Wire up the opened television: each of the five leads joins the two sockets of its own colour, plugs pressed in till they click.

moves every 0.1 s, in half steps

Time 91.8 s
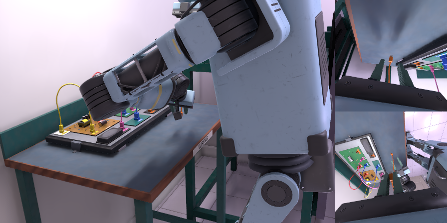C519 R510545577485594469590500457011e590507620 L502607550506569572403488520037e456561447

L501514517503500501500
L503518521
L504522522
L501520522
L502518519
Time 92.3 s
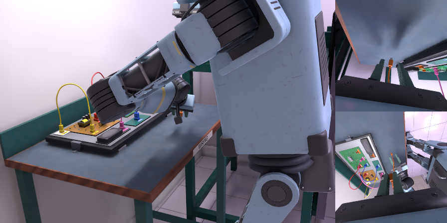C519 R510545577485594469590500457011e590507620 L502612555506569573403487520037e460563450

L501512513
L501506506
L500502504
hold
hold
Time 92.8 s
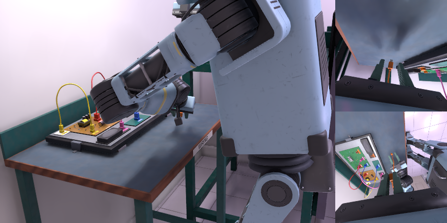C519 R510545577485594469590500457011e590507620 L503614557506569573403487520037e461564452

L500500500500500500463
hold
hold
hold
hold
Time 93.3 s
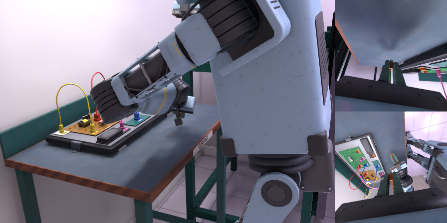C519 R510545577485594469590500457011e590507620 L503614558506569573403487520011e461564452

hold
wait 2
R482510508 L498480501
R461522520498500501500 L495458504
R446544527493500503500 L500442513498504496500e481454520
R442562531487500506500 L511442524497512493500
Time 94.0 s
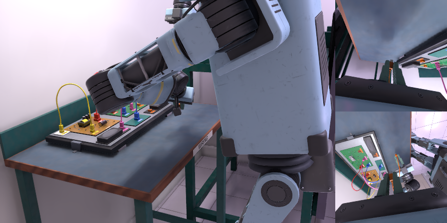C519 R501552581484593466590500457011e585507620 L503604559509569572403489523011e458559454

R439576535485500509500 L512474536493522490500
R439582535485500509500e464520503 L510510541492528488500
R435582537485502509500 L512502530493526490500
R432580538483502510500 L509482515494518492500
R432578538483500510500 L474482516496510495500
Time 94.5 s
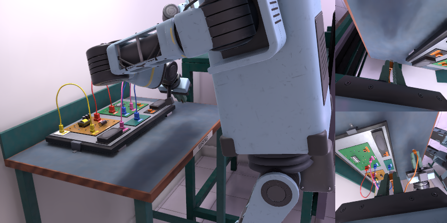C519 R483574591477584451590499457011e574514621 L505601567529571564409500542011e457545465

R432576538485500509500 L431490527
R428576535485502509500 L411494530
R427576532483502510500e424550483 L408498529
R429574527483502510500 L410502529
R432568520486500509500 L418506527
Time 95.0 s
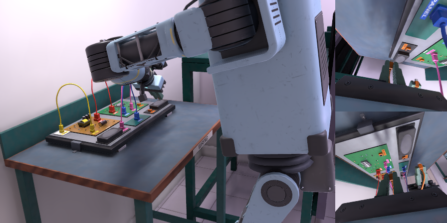C519 R464595599471573439590499456011e554528617 L481600575531571563410501543011e456543466

R455564512491500504500 L437516521
R480556505495502503500 L456522514501498502500
R494538501 L477520508
R500520500 L495514503
R500508500
